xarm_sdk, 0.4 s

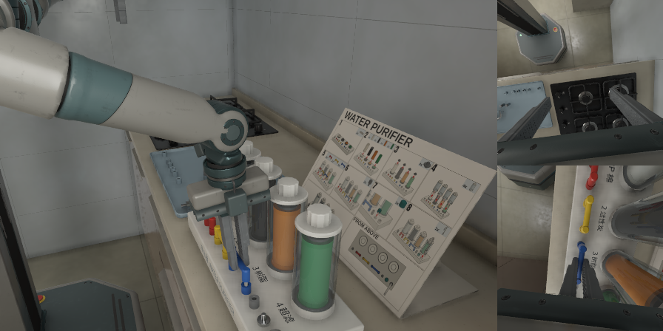R 436 -639 91, 10 0 -100, 100 0 10, 10. L 381 414 452, 0 0 -100, 0 100 0, 128. Base. Camera 239 -1180 532, 34 85 -40, 93 -38 -1
right.set_servo_cartesian([435.8, -638.8, 90.8, 174.3, -0.1, 89.8])
right.set_gripper_position(68)
left.set_servo_cartesian([381.2, 413.6, 452.2, 179.9, -0.1, -179.9])
left.set_gripper_position(850)
base.move(0.0, 0.0, 0.0)

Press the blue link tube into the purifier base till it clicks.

right.set_servo_cartesian([435.8, -637.5, 88.8, 174.3, -0.1, 89.8])
right.set_gripper_position(2)
left.set_servo_cartesian([381.0, 413.6, 452.2, 180.0, 0.0, -179.9])
